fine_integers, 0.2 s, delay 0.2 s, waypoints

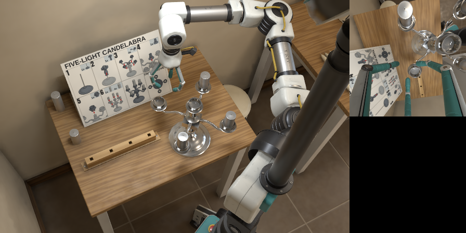R 503 -203 284, 3 1 -100, -41 91 0, 55, tips 0 -34 200, 30 17 199, -29 17 200. Base. Camera -19 501 1552, 28 -41 -86, -79 -62 4
50267,-20341,28438,-6457,30466,30,5547,0,-3449,19954,2959,1680,19920,-2925,1714,19952,0,0,0

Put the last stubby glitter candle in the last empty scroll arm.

57540,-9603,24778,-6356,30018,-35,5584,0,-3387,19920,2940,1651,19913,-2923,1692,19945,75,40,5
